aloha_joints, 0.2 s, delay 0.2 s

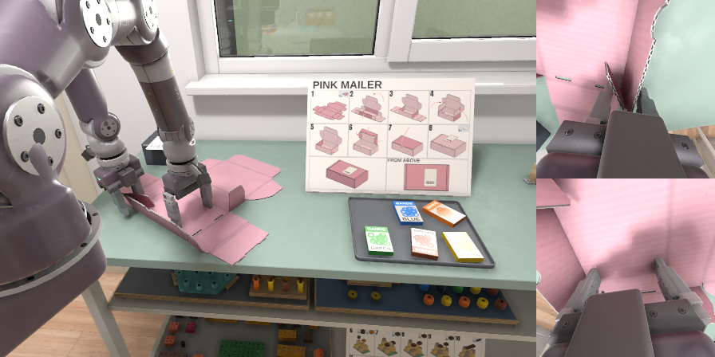R joints -25 66 14 78 -1 22 -55, 457 -8 15, 0 -1 -100, 99 -17 0, 90. L joints -8 40 48 84 -2 4 -90, 407 143 27, 8 -1 -100, -98 17 -8, 41. Torso joints 738. Base. Camera -47 -510 524, 74 42 -52, 47 -88 -4
[-0.134, 0.703, 0.834, 1.467, -0.043, 0.062, -1.565, 0.43, -0.429, 1.153, 0.251, 1.367, -0.012, 0.376, -0.958, 0.95, 0.738, 0.000, 0.000, 0.000]

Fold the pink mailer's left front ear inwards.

[-0.187, 0.717, 0.793, 1.453, -0.023, 0.128, -1.533, 0.13, -0.428, 1.182, 0.250, 1.345, -0.013, 0.376, -0.961, 0.96, 0.737, 0.000, 0.000, 0.000]
